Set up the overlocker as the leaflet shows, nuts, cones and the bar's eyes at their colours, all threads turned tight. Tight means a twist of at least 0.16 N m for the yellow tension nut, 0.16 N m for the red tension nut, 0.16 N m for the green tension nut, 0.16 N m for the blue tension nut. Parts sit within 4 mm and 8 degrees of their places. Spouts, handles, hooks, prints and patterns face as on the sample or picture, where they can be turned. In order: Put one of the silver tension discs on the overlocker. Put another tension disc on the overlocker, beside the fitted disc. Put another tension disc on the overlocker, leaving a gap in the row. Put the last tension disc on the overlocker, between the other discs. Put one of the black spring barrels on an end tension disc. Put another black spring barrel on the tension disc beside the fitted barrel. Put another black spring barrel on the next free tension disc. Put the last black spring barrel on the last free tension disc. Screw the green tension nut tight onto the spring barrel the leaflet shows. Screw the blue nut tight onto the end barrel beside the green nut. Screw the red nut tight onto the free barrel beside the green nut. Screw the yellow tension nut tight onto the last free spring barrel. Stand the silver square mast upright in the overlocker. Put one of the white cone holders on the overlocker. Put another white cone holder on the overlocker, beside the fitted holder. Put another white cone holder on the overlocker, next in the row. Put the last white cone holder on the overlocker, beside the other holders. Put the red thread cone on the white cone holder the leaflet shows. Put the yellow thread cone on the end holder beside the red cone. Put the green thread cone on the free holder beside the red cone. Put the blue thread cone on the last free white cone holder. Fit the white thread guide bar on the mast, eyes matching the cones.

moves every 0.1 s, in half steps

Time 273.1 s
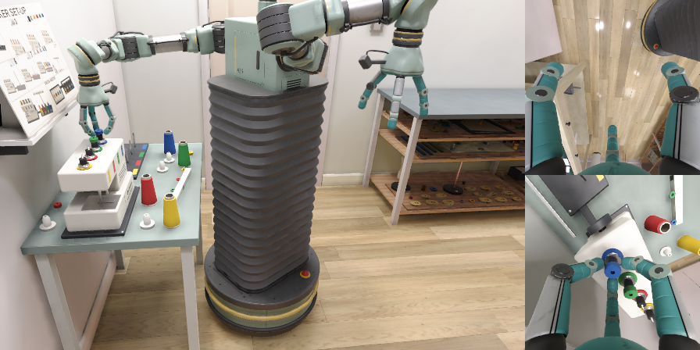C528 R371613534500600500566500425030t500477646i520511647m480511647e378559605 L578567459500600500432500574142t500582647i571459647m429459647e512524465

R503498504500356500500
R501498504500356500500
R501498504500354500500
R500498502500362500500
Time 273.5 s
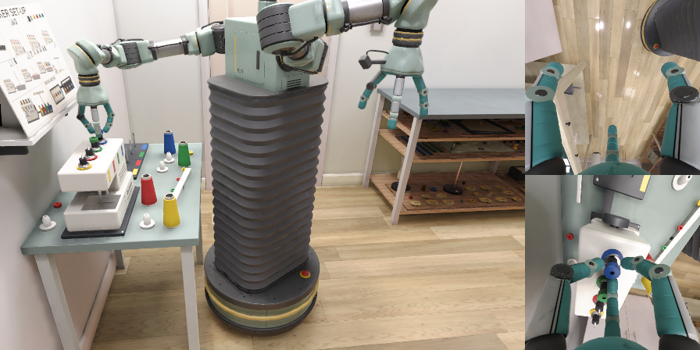C528 R371613534500600500600500496030t500477646i520511647m480511647e379565604 L578567459500600500432500574142t500582647i571459647m429459647e512524465

R500496502500400500500
hold
R501496504500480502500
hold
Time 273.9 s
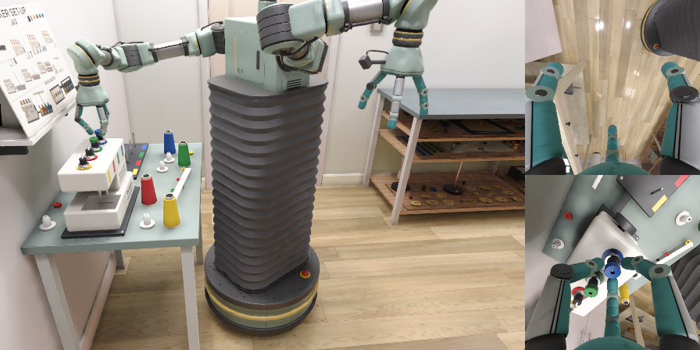C528 R371613534500600500595500530030t500477646i520511647m480511647e379568603 L578567459500600500432500574142t500582647i571459647m429459647e512524465

hold
hold
R500498502500502500500t500505500i495498500m505497500
R500498502500504500500
Ri495497500m505497500
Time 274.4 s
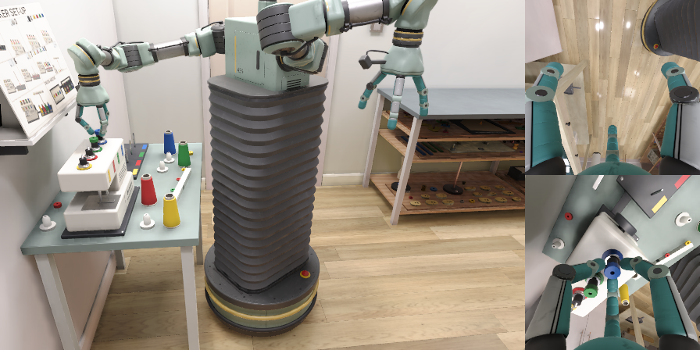C528 R371613534500600500596500530024t500480646i518510647m483510647e379568603 L578567459500600500432500574142t500582647i571459647m429459647e512524465

R501496504500512500500t500505500i495497499
R501496504498548500500t500503499i495497498m505497498
R501498504498590500500t500507496i489494494m511493494e496484501
R500498502498624500500t500512494i484491491m517490490
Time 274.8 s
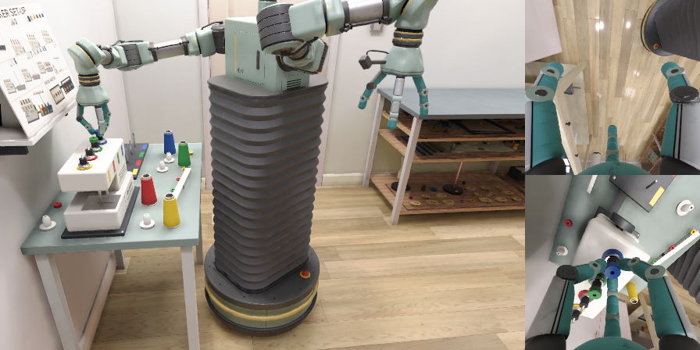C528 R371613534500600500600500509020t500482647i516509647m484509647e379566604 L578567459500600500432500574142t500582647i571459647m429459647e512524465

R500498502500640500500t500510495i486492492m515491491
R500496502500644500500t500510495i485493492m515491491
R500496502500646500500t500511495i483492491m516490491
R501496504498644500500e497474496
